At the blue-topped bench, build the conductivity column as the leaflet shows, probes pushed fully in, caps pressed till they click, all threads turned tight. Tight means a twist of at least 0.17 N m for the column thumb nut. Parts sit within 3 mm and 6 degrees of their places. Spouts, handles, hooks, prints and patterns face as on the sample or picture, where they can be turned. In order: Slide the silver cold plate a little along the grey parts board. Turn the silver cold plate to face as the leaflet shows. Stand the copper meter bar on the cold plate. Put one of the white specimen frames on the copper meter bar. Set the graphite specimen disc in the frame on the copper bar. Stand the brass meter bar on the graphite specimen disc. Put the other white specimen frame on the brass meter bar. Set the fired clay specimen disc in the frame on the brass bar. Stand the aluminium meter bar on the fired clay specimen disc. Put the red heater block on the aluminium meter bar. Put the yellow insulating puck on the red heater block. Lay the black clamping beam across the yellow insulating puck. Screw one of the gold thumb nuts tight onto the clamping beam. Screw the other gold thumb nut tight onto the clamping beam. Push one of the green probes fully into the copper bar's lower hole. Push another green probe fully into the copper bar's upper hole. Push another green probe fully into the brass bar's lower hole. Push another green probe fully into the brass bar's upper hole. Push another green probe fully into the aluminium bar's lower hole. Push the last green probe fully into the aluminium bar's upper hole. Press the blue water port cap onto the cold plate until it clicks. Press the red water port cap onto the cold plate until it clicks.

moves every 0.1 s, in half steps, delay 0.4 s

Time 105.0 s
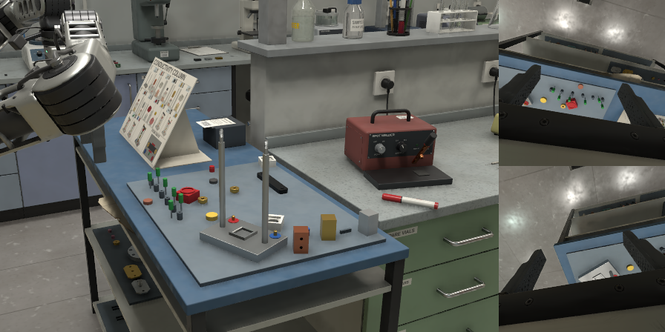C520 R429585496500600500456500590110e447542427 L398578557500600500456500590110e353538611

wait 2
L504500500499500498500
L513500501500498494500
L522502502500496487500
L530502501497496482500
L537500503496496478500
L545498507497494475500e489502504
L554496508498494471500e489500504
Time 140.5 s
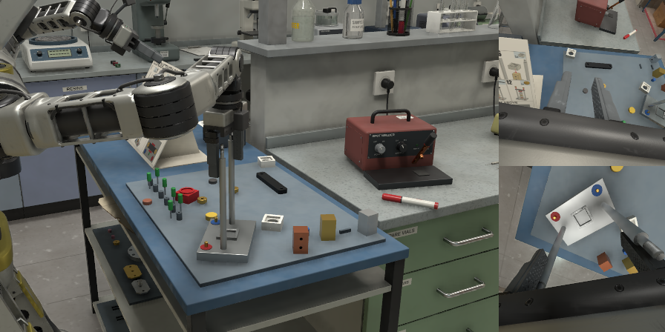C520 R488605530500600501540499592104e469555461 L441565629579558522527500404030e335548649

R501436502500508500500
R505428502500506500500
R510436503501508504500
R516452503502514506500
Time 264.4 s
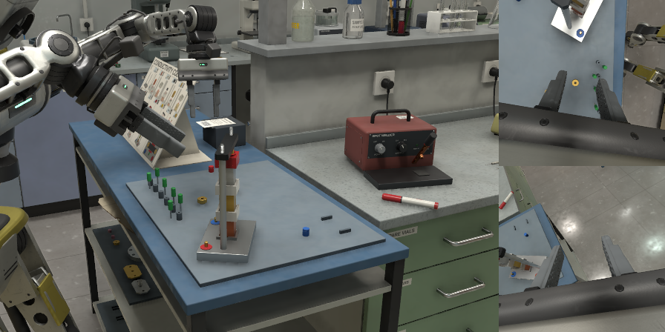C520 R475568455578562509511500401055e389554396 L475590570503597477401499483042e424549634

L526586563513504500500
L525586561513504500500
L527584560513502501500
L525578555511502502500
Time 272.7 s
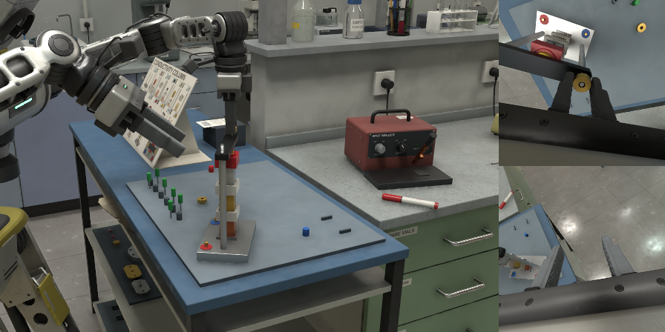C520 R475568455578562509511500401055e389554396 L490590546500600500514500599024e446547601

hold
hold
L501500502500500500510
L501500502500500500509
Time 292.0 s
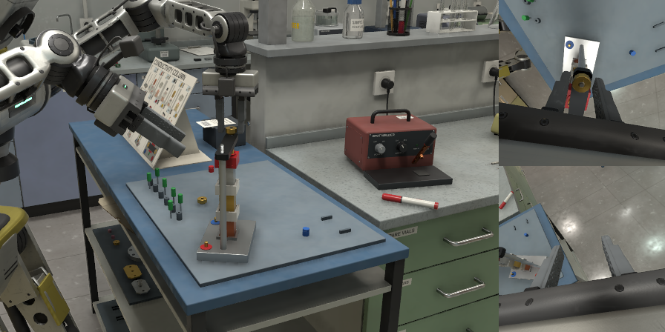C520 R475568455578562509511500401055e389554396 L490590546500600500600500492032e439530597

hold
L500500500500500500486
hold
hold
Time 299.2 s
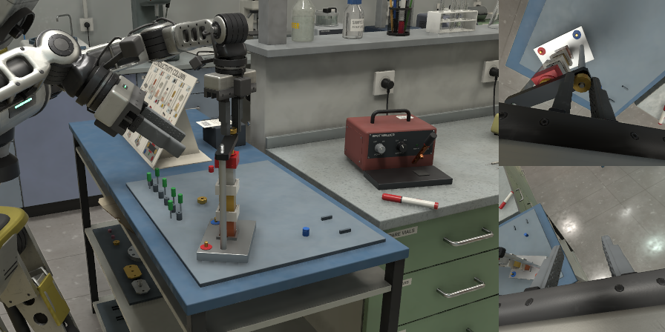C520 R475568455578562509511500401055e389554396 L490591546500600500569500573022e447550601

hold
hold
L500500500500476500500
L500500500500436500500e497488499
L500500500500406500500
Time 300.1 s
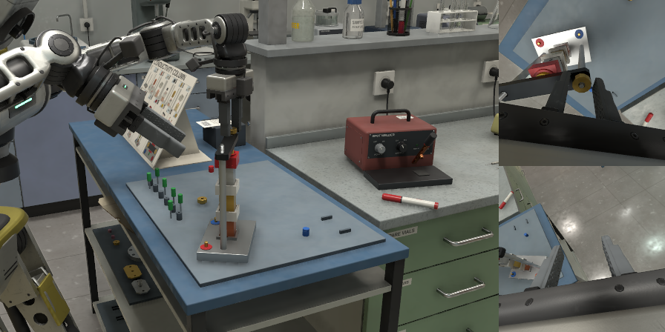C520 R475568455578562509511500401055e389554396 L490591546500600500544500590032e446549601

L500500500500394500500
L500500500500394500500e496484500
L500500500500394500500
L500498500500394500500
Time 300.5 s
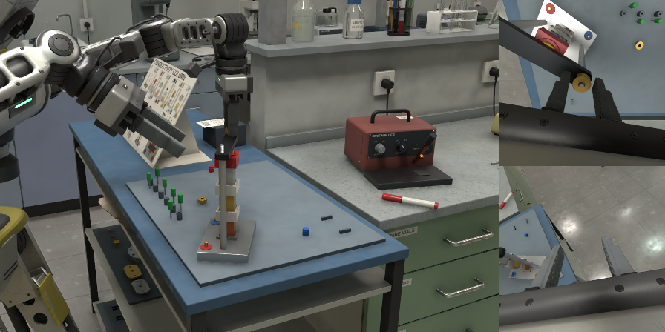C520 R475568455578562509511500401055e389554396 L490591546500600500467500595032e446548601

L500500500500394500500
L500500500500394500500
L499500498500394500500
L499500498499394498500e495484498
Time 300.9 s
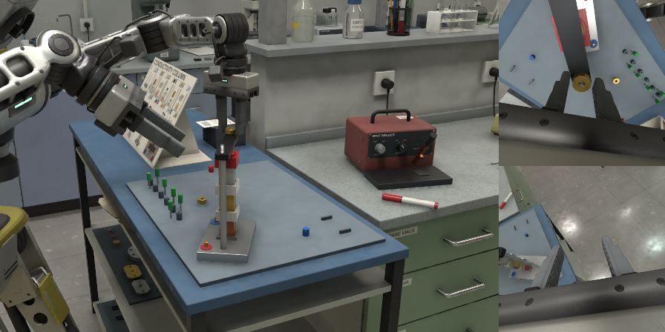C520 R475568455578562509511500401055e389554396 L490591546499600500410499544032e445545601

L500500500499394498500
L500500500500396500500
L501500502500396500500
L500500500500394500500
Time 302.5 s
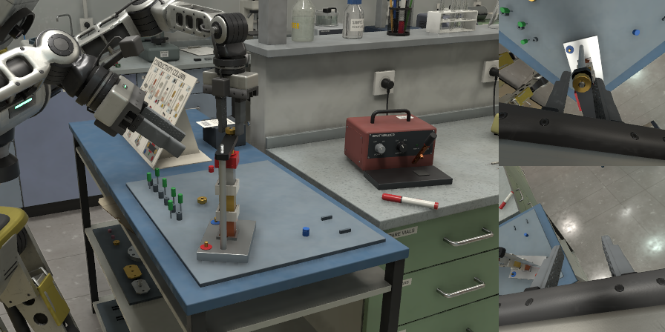C520 R475568455578562509511500401055e389554396 L490591546500600500590500456032e441534598

L500500500499460498500
L501502502500490500500
hold
L500502500500500500500
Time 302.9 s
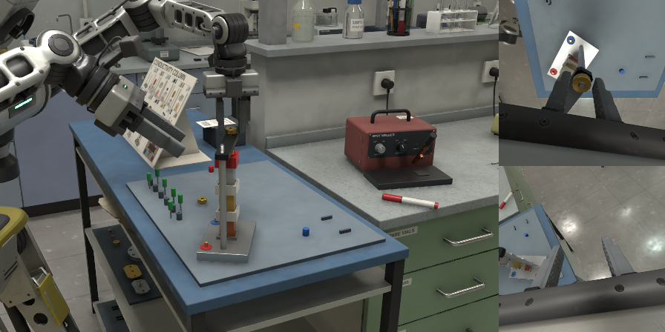C520 R475568455578562509511500401055e389554396 L490591546500600501595500530032e440530597

hold
L500500500500500500486
hold
hold
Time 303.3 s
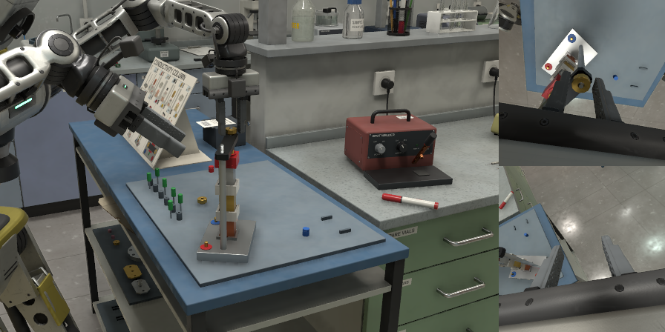C520 R475568455578562509511500401055e389554396 L490591546500600501592500539032e439530596

hold
L500500500500500500492
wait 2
L500500500500546500500e501502502
L500500500500592500500
L500500500500610500500
L500498500500606500500
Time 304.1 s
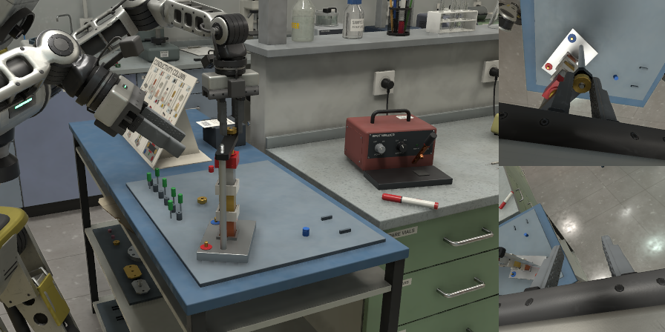C520 R475568455578562509511500401055e389554396 L490591546500600501592500540024e439530596

L500498500500580500500
L500498500500554500500
L500498500500540500500
L500498500500536500500
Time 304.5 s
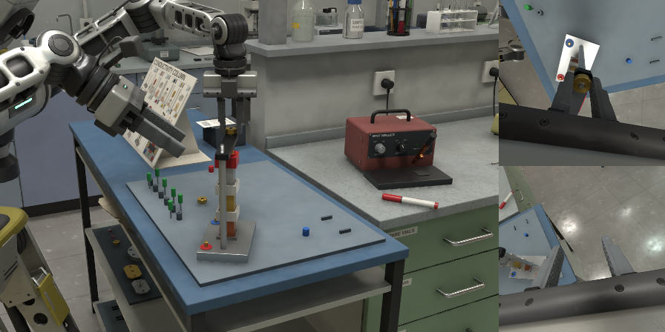C520 R475568455578562509511500401055e389554396 L490591546500600500599500487024e440532598

L500498500500536500500
L500498500500536500500
L500498500500536500500
L500498500500536500500
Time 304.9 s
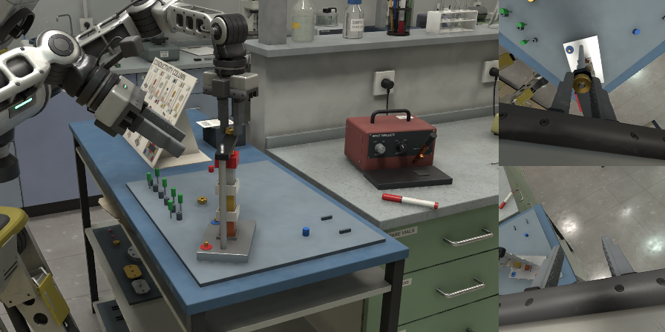C520 R475568455578562509511500401055e389554396 L490591546500600500583500444024e441534599

L500498500500538500500
L500498500500538500500
L500498500500536500500
L500498500500540500500
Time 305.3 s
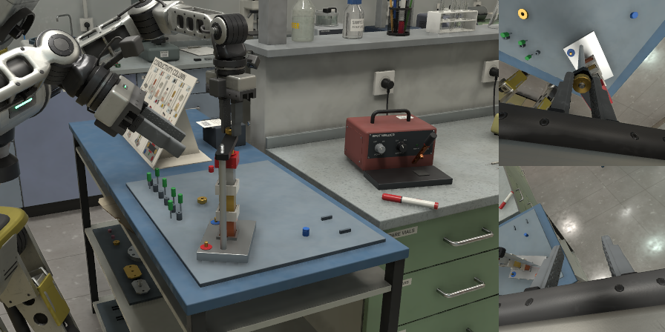C520 R475568455578562509511500401055e389554396 L490591546500600500564500424024e442536600

L500498500500566500500e502502499
L500498500500594500500
L500498500500608500500
L500498500500606500500
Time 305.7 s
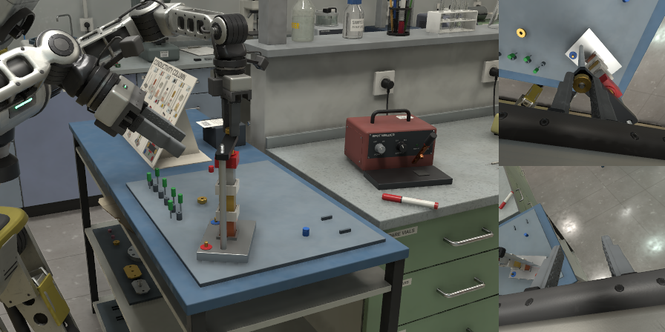C520 R475568455578562509511500401055e389554396 L490591546500600500541499409024e442537600

L500498500500582500500
L500498500500554500500
L500498500500540500500
L500498500502536499500
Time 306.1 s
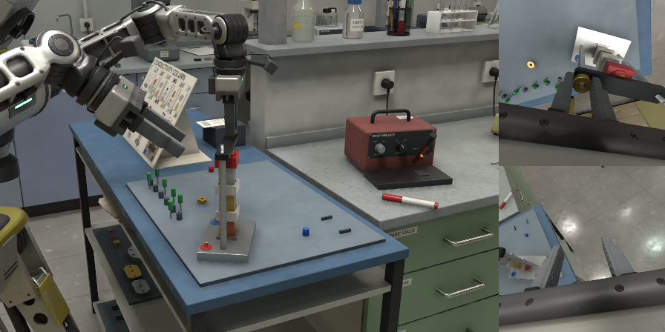C520 R475568455578562509511500401055e389554396 L490591546500600499480499402024e443539601

L500498500502536499500
L500498500500542500500
L500498500500568500500
L500498500500594500500e501504502
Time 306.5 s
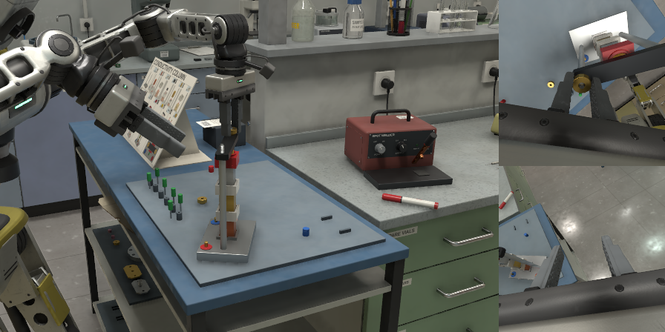C520 R475568455578562509511500401055e389554396 L490591546500600499437499422024e444541601

L500498500500608500500
L500498500500606500500
L500498500500580500500
L500498500500554500500
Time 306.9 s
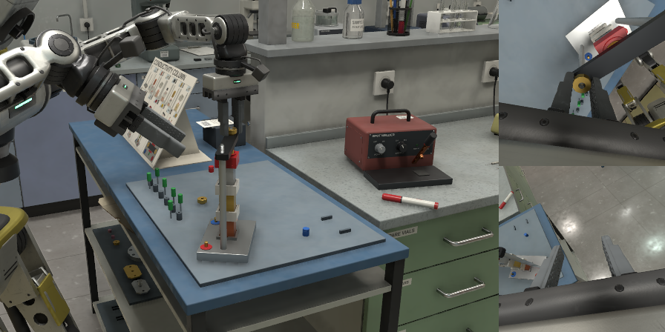C520 R475568455578562509511500401055e389554396 L490591546500600500414500450024e444543601

L500498500500540500500
L500498500500536500500
L500498500500536500500
L500498500500536500500
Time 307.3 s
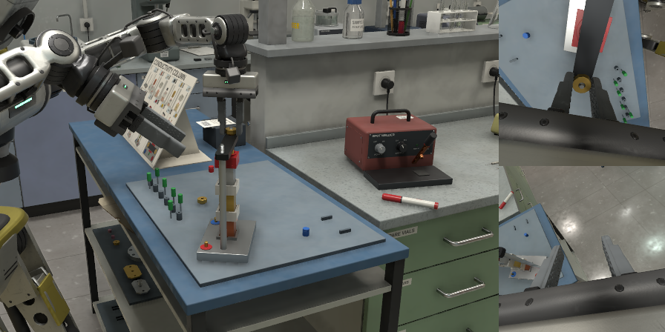C520 R475568455578562509511500401055e389554396 L490591546499600500402499519024e445545601

L500498500500536500500
L500498500500538500500
L500498500500538500500
L500498500500536500500
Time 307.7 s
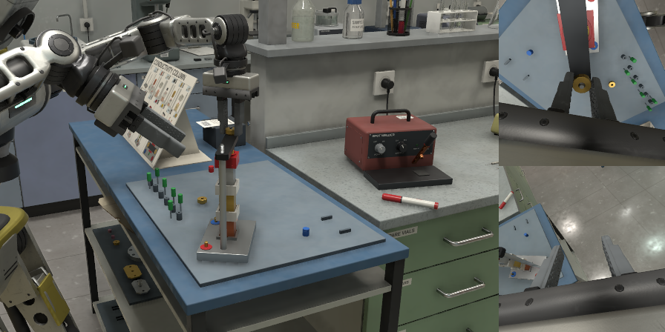C520 R475568455578562509511500401055e389554396 L490591546499600500411499546024e445546601

L500498500500536500500
L500498500500542500500
L500498500500566500500e500500500
L500498500500594500500
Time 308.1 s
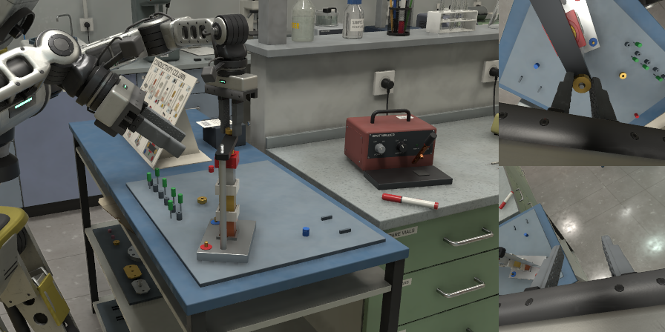C520 R475568455578562509511500401055e389554396 L490591546499600500427500569024e446547601

L500498500500608500500
L500498500500606500500
L500498500500582500500
L500498500500554500500
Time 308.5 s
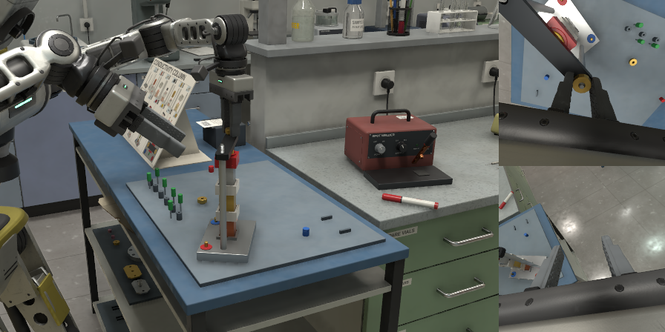C520 R475568455578562509511500401055e389554396 L490591546499600500456500590024e446547601

L500496500500540500500
L500496500500536500500
L500496500500536500500
L500496500500534500500
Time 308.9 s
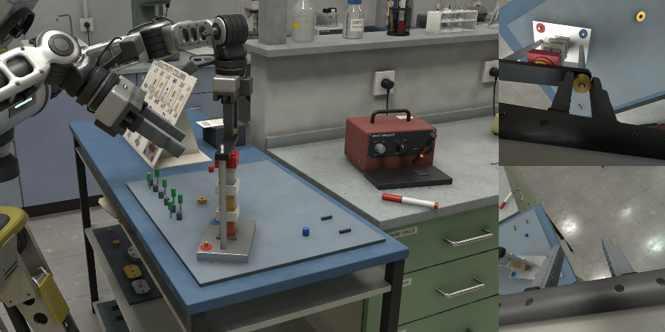C520 R475568455578562509511500401055e389554396 L490591546500600500527500596024e446549601

L500496500500522500500
hold
hold
L500496500500500500510
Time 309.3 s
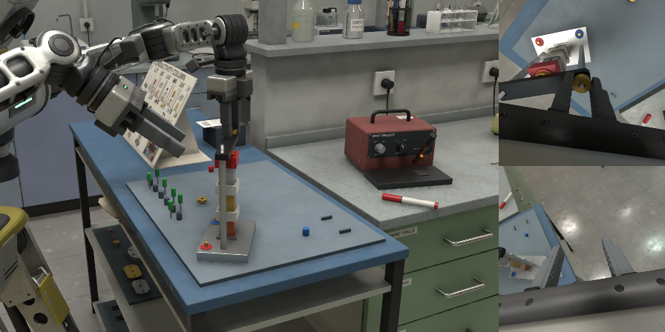C520 R475568455578562509511500401055e389554396 L490591546500600500553500585024e447550601

L500496500500500500509
hold
L500502500
L500502500500492500500
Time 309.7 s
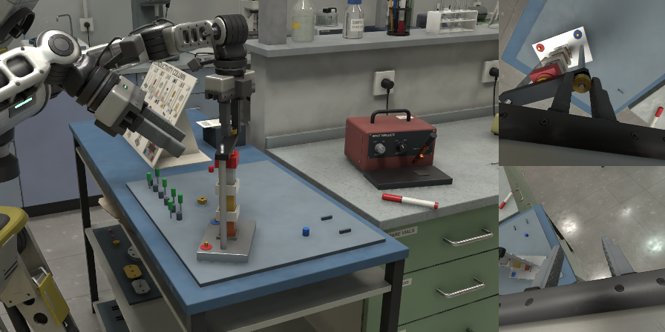C520 R475568455578562509511500401055e389554396 L490591546500600500561500579024e447550601

L500502500500456500500e496490501
L500502500500418500500
L500500500500400500500
L500500500500398500500
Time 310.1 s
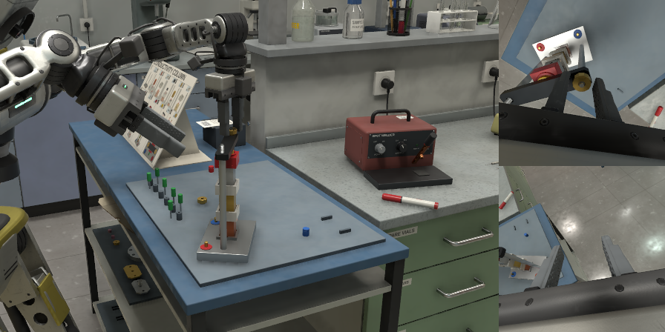C520 R475568455578562509511500401055e389554396 L490591546500600500561500579033e447550601

L500500500500396500500
L500500500500396500500
L500500500500396500500
L500500500500396500500e496486500
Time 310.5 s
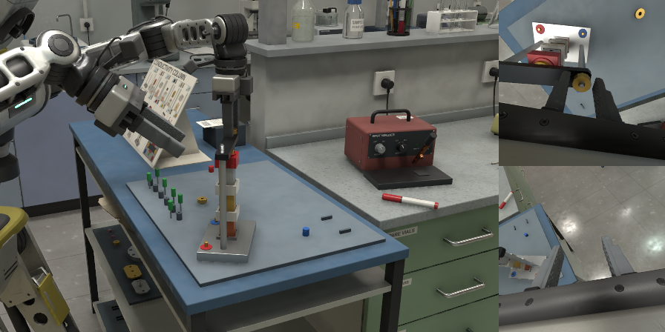C520 R475568455578562509511500401055e389554396 L490591546500600500515500599033e446548601

L500500500500396500500
L500498500500396500500
L500500500499396498500
L500500500499396498500
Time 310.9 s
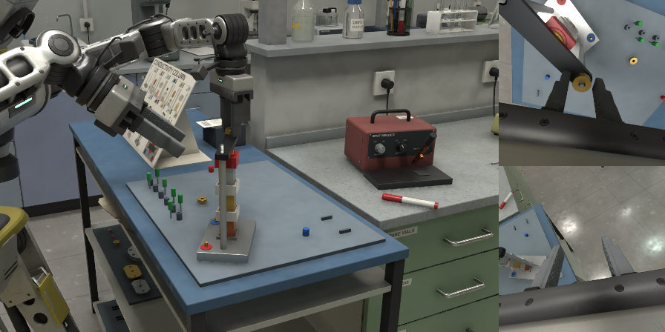C520 R475568455578562509511500401055e389554396 L490591546500600500442499582033e446547601

L500500500500396500500e494486500
L500500500498396501500
L499500498500396500500
L500500500500396500500
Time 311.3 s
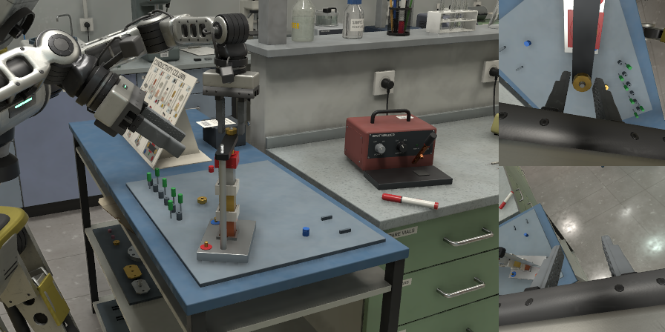C520 R475568455578562509511500401055e389554396 L490591546500600500402500518033e445545601

L500498500500396500500
L500498500500396500500e493482498
L500500500500398500500
L500500500500398500500
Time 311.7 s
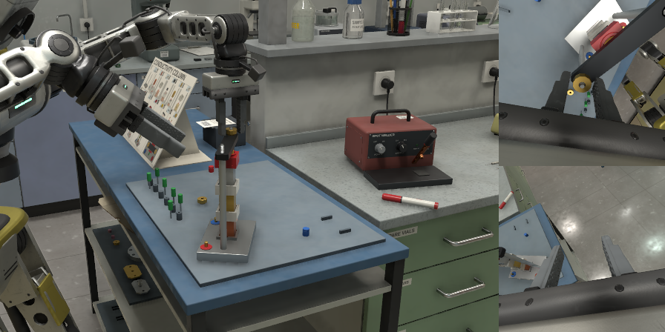C520 R475568455578562509511500401055e389554396 L490591546500600500417500445033e444542601

L500502500500396500500
L500500500500402500500
L500500500500438500500
L500502500
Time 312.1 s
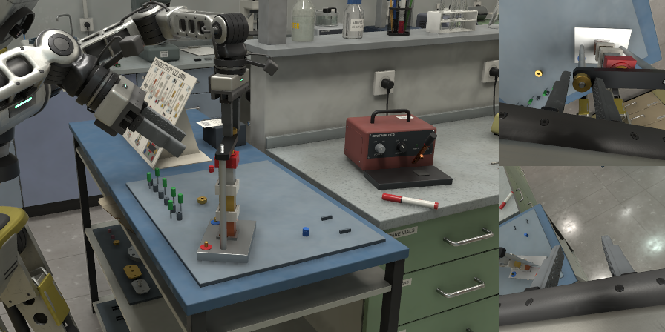C520 R475568455578562509511500401055e389554396 L490591546500600500478500402033e443539600

hold
L500502500500500500500
L500500500500500500486
hold
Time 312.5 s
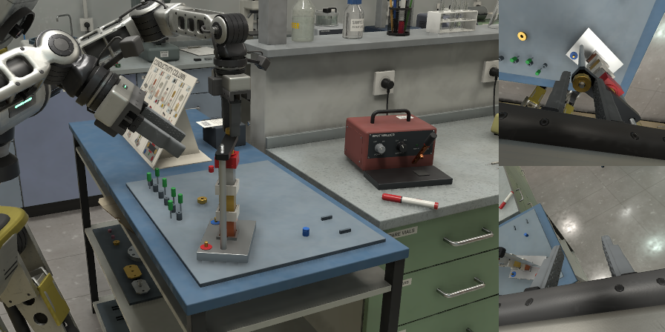C520 R475568455578562509511500401055e389554396 L490591546500600500541500409033e442537600

hold
hold
L500500500500500500494
hold
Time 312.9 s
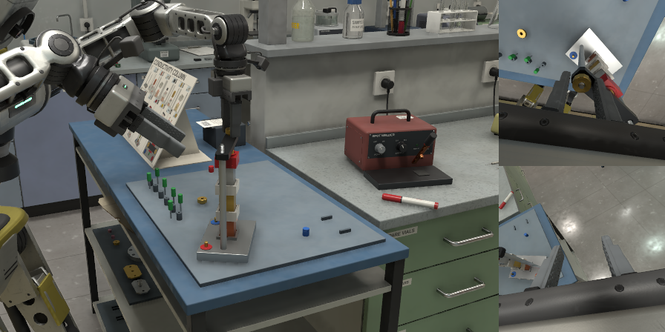C520 R475568455578562509511500401055e389554396 L490591546500600500543500410023e442537600

hold
L500500500500544500500
L500500500500586500500e500506504
L500500500500604500500
L500500500500606500500
L500500500500606500500
L500500500500606500500
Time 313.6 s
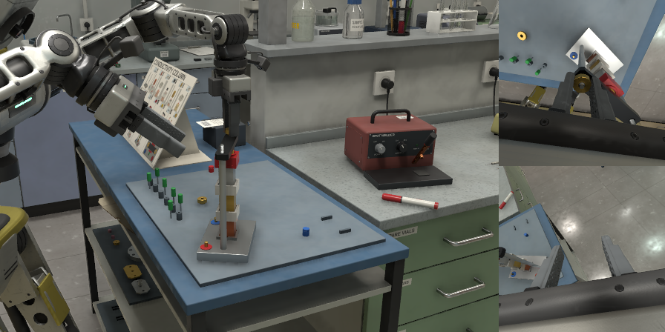C520 R475568455578562509511500401055e389554396 L490591546500600500531500405022e443538600

L500500500500606500500
L500500500500604500500
L500500500500580500500
L500500500500552500500
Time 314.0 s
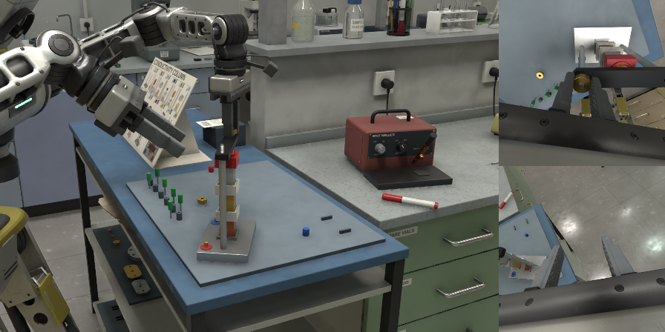C520 R475568455578562509511500401055e389554396 L490591546500600500457500410022e444540601

L500500500500538500500
L500500500500536500500
L500500500500538500500e498496501
L500500500500490500500
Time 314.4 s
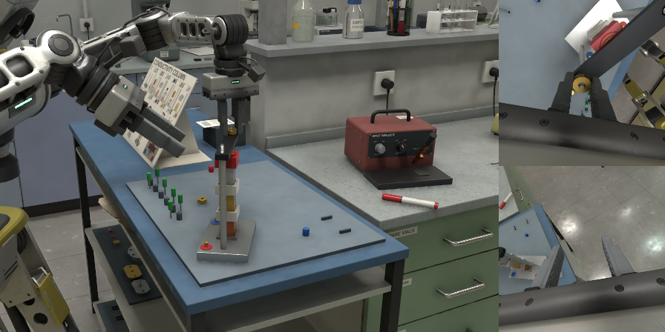C520 R475568455578562509511500401055e389554396 L490591546500600500409500459023e445543601

hold
hold
hold
hold
